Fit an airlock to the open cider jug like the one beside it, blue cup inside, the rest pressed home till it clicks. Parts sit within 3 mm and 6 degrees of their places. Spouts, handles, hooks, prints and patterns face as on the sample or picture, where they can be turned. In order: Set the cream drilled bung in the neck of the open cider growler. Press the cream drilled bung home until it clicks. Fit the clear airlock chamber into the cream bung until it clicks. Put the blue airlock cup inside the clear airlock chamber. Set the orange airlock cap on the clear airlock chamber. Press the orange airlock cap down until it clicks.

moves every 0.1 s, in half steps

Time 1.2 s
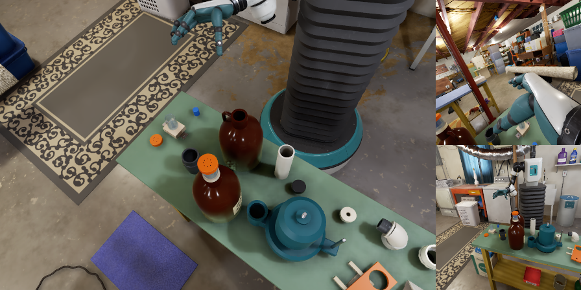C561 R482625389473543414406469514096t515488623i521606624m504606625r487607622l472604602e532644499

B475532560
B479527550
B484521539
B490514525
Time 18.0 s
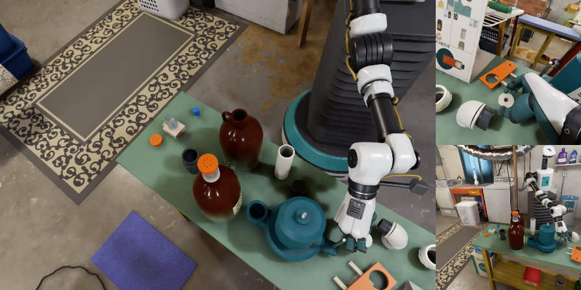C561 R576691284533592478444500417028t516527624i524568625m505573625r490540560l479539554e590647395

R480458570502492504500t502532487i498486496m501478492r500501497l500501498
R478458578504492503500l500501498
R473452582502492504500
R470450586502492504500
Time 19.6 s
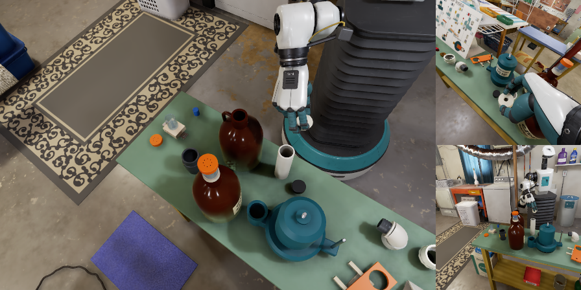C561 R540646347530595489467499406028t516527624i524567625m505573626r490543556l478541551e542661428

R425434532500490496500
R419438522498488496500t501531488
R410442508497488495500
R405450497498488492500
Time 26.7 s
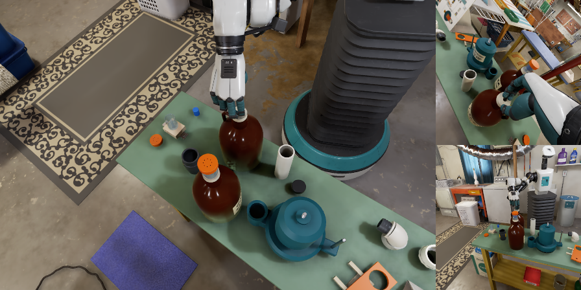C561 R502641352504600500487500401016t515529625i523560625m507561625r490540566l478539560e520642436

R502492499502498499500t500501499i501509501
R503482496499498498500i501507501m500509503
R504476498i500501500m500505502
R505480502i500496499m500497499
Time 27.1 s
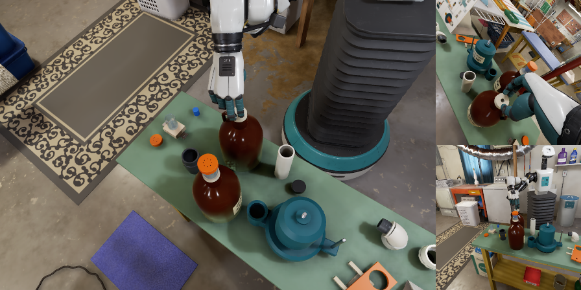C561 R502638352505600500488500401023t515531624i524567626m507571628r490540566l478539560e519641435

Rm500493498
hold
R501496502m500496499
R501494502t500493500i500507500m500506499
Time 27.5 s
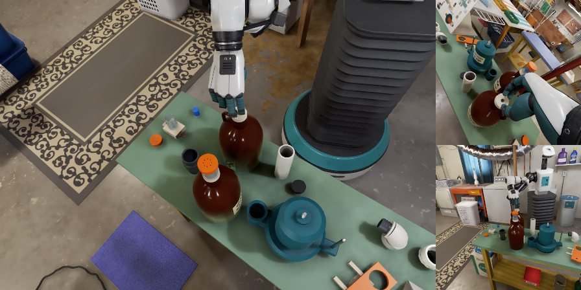C561 R502638352505600500488500401018t515531624i524563625m507564626r490540566l478539560e519640434

R497476504498506501500t500482500i500518500m500518499
R491460504497514499500
R481456507496522497500t500488500
R472462511495530494500
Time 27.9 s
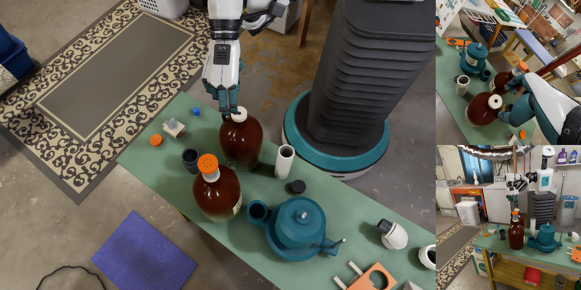C561 R499631353506600497476499403053t515513624i524581625m507581625r490540566l478539560e518638433

R469472513493534495500
R469478513493536495500
R469484513492536493500
R469486513492536493500
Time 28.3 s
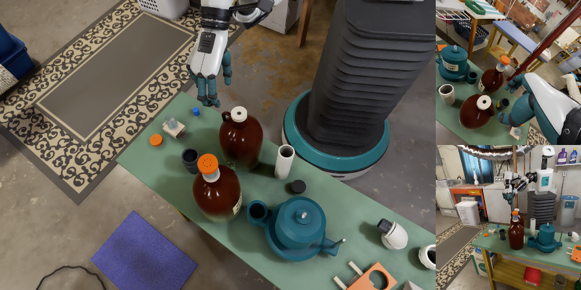C561 R491627355510599489451495413055t515512624i524581625m507582625r490540566l478539560e515635437

R471490514492534493500
R471494514493534495500
R469498513494534492500
R469500513492536493500
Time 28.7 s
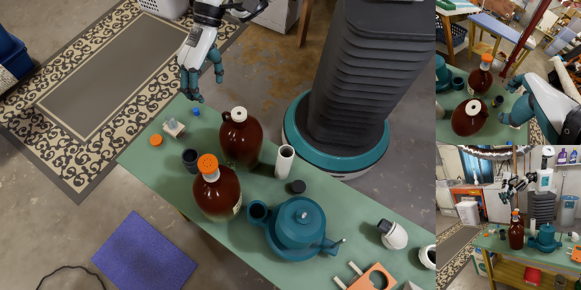C561 R484627357512598481430495429055t515512624i524581625m507582625r490540566l478539560e513634442

R471504514492536493500
R472506516493534495500
R470510517492534493500
R469514515492536493500
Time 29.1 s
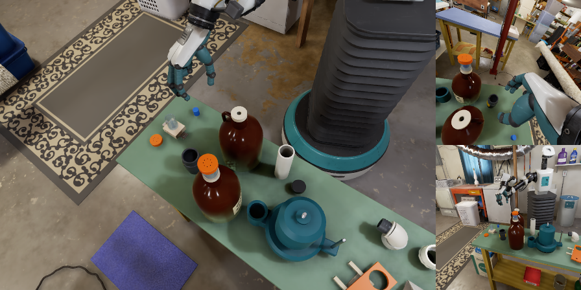C561 R477629360511596473414495450055t515512624i524581625m507582625r490540566l478539560e511633448

R469516515493536495500
R472522516493534495500
R471526518493536495500
R469530519491536495500
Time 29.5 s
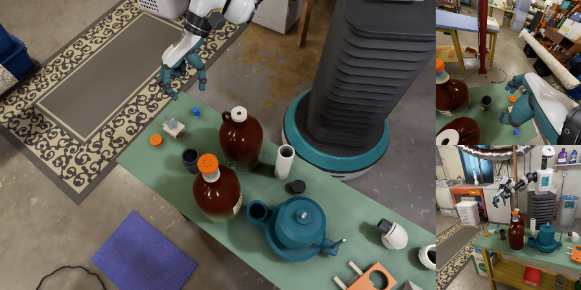C561 R470635363507593465403497474055t515512624i524581625m507582625r490540566l478539560e511634452

R470536521491536495500
R471542523493534495500
R470546526493534495500
R468552526492536497500
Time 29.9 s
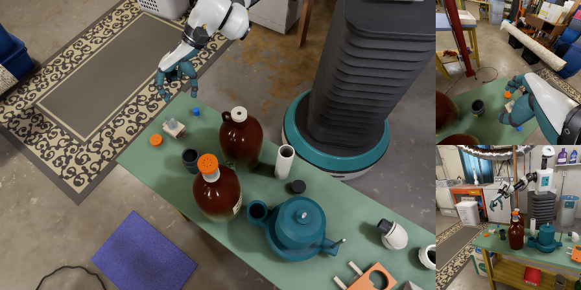C561 R463645367501591459400501500055t515512624i524581625m507582625r490540566l478539560e511635458

R468560531493536499500
R469566533493536499500
R469572537492536502500
R469578542492536502500
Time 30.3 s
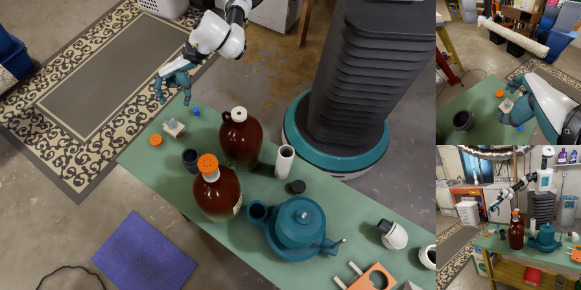C561 R455660375489588455404501526055t515512624i524581625m507582625r490540566l478539560e513639463

R471582545491534504500
R472576543490528507500
R481560534492522506500
R487540524494514505500
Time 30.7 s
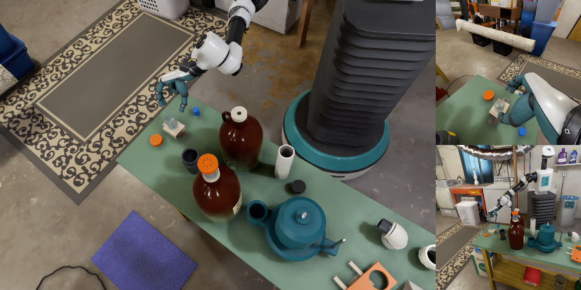C561 R449675382477585453410500544055t515512624i524581625m507582625r490540566l478539560e517644467

R495518513497506504500
hold
hold
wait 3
R502496499
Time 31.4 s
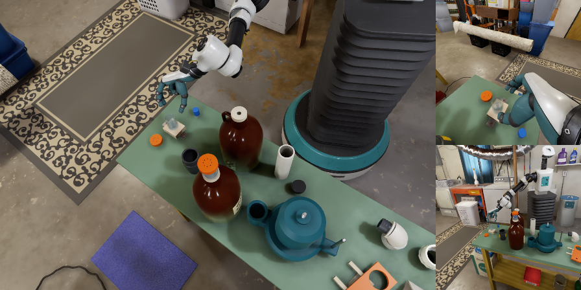C561 R448677383475584452411500546055t515512624i524581625m507582625r490540566l478539560e517645468

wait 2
R503496501
hold
R502498499
R498508492
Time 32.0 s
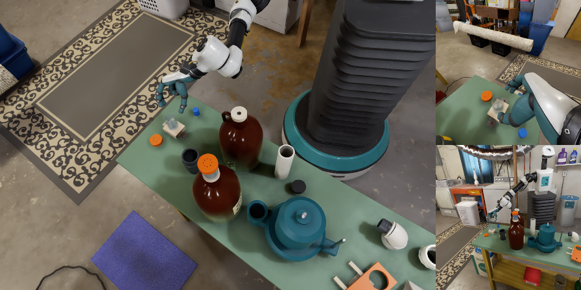C561 R448677383475584452411500546055t515512624i524581625m507582625r490540566l478539560e518646468

R494520483
R493530477
R494534478t500506500i499495500m500495500
R495532485
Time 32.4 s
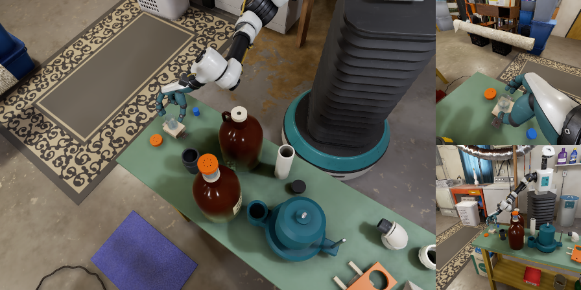C561 R446684378476585453411500546050t515515624i524579625m507579625r490540566l478539560e523653460

R496524491t500506500i500495500
R500512496t500504500i500495500m500495500
R503502501t500503500i500495500
Rt500503500i500495500m500496500
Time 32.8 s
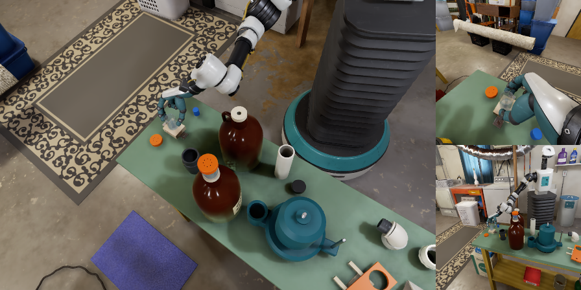C561 R446688378475584452411500546039t515520624i524573625m506574625r490540566l478539560e525655457

Rt500503500i500495500m500496500
Rt500504500i500495500m500496500
Ri500495500m500496500
Rt500499500i500499500m500496500
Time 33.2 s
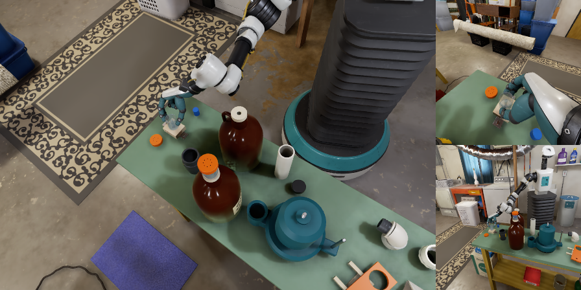C561 R446688378475584452411500546032t515522624i524568626m506569625r490540566l478539560e525655457

Rm500495500
Rt501512498i499494499m500496499r500500499l501500499
R503494501t502526493i499488496m499492496r500500497l501500497
R502480499t502523494i499490497m499493497
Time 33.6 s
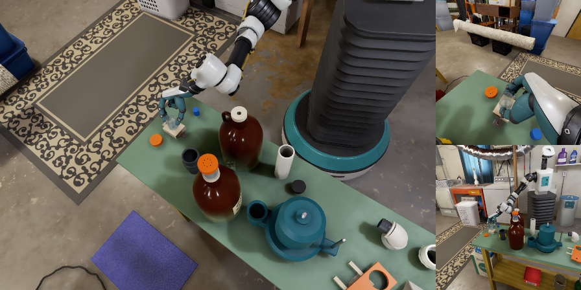C561 R446687378475584453411500546029t515524624i524567625m506568625r490540565l479539558e525655457

R502464499t502522494i499489497m499491497r500500497l501500497
R503452501t502522494i498488497m500490497r500500497l501500497
R502444499500494500500r500500497
R503436492501482497500m500490496r500500497l500500498
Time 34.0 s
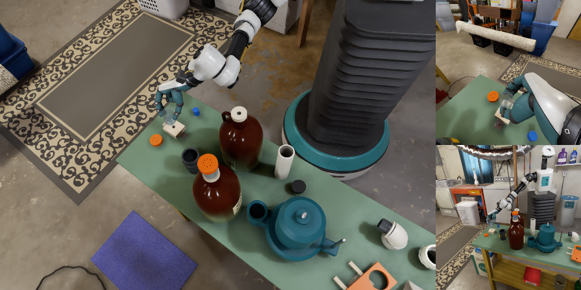C561 R446677377477585452410500543029t515524624i524567625m506568625r490540561l479539555e522651458

R504434485501470497500r500500497l500500498
R510436480503464496500
R516442479504464494500r500501497l500501498
R520446477504464494500
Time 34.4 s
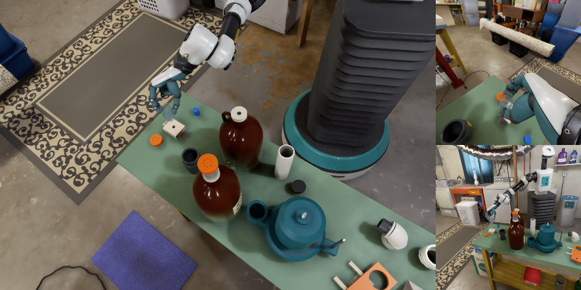C561 R448665372493586450402503519029t515524624i524567625m506568625r490540558l479540552e514641463

R524448475505462496500
R528448475506462495500t503524492i498487496r499501499l500501499
R529450477505464493500
R530450479505464493500t502524493r500501499l500501499
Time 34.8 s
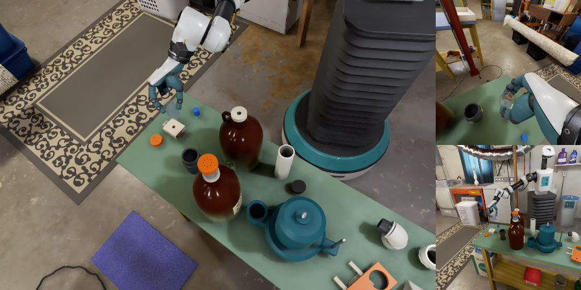C561 R454656367510588454401507491028t515524624i523567625m506568625r490541557l478541551e510632464

R531450481505462493500t502524493m500490496r500502499
R533450482504462494500
R534450483504464494500t503526492i498486496m500489496
R535452485503464492500
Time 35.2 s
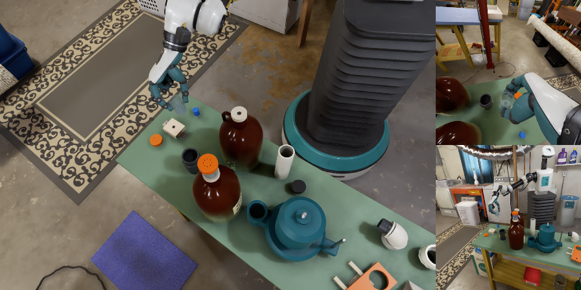C561 R462646363526589462407512465028t515524624i523567625m506568625r490543556l478541551e508628461

R537456484501462493500t503527492
R537458484499462494500t503528491i498485495m499488495
R537460484499464494500
R540462485498464496500
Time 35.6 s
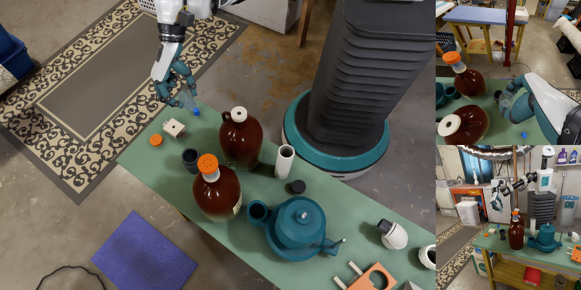C561 R470638360540587471421516441028t515524624i523567625m505568624r490543556l478541551e508627454

R541464484496462497500
R540464485496462497500t503529490i499484495
R540464485494462496500t503530490m500487495
R542466486493464499500t503531489i498484495
